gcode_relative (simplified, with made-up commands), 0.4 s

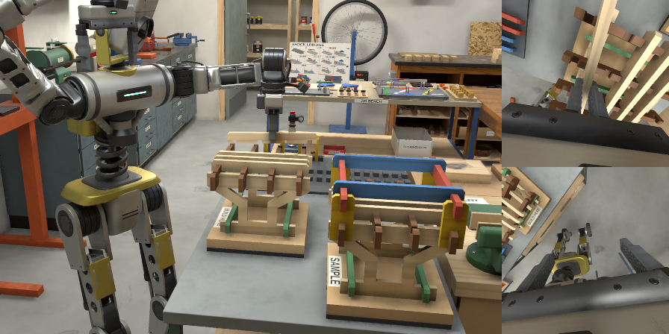R 300 -200 491, 0 0 -100, 0 -100 0, 110. L 409 238 257, 0 0 -100, 67 -74 0, 11. Base. Camera 1329 -901 661, -62 71 -32, 75 66 1

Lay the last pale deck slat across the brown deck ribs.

T2 G91 G1 X5.9 Y-35.2 Z-12.1 A-0.1 B0.2 C-7.3 S0.0
